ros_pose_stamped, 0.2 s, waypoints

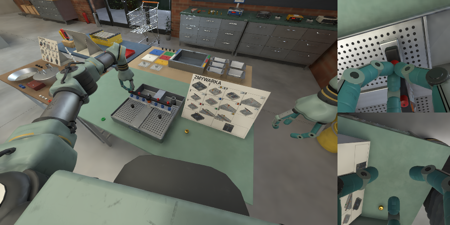R 411 -383 286, 0 0 -100, -87 50 0, 48, tips 0 -32 147, 28 16 147, -28 16 147. L 643 390 163, 0 0 -100, 100 1 0, 2, tips 0 10 145, 8 -4 146, -7 -4 145. Base. Camera 99 13 656, 62 13 -78, 20 -98 0
right_pose: {position: {x: 0.4108, y: -0.3830, z: 0.2857}, orientation: {x: -0.501, y: 0.865, z: 0.002, w: 0.001}}
right_gripper: {position: 0.0480}
right_thumb: {thumb_x: 0.0000, thumb_y: -0.0319, thumb_z: 0.1468}
right_index: {index_x: 0.0280, index_y: 0.0157, index_z: 0.1470}
right_middle: {middle_x: -0.0277, middle_y: 0.0161, middle_z: 0.1469}
left_pose: {position: {x: 0.6428, y: 0.3896, z: 0.1629}, orientation: {x: 0.704, y: 0.710, z: 0.002, w: 0.001}}
left_gripper: {position: 0.0016}
left_thumb: {thumb_x: 0.0000, thumb_y: 0.0095, thumb_z: 0.1452}
left_index: {index_x: 0.0080, index_y: -0.0038, index_z: 0.1456}
left_middle: {middle_x: -0.0069, middle_y: -0.0040, middle_z: 0.1448}
base: {forward: 0.0000, left: 0.0000, turn_left: 0.000}

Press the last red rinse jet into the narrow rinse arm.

right_pose: {position: {x: 0.4122, y: -0.3821, z: 0.2857}, orientation: {x: -0.501, y: 0.865, z: 0.002, w: 0.004}}
right_gripper: {position: 0.0484}
right_thumb: {thumb_x: 0.0000, thumb_y: -0.0323, thumb_z: 0.1467}
right_index: {index_x: 0.0281, index_y: 0.0158, index_z: 0.1470}
right_middle: {middle_x: -0.0285, middle_y: 0.0155, middle_z: 0.1468}
left_pose: {position: {x: 0.6431, y: 0.3902, z: 0.1749}, orientation: {x: 0.704, y: 0.710, z: -0.001, w: 0.002}}
left_gripper: {position: 0.0000}
left_thumb: {thumb_x: 0.0000, thumb_y: 0.0062, thumb_z: 0.1440}
left_index: {index_x: 0.0055, index_y: -0.0023, index_z: 0.1441}
left_middle: {middle_x: -0.0049, middle_y: -0.0025, middle_z: 0.1438}
base: {forward: 0.0004, left: 0.0005, turn_left: 0.000}
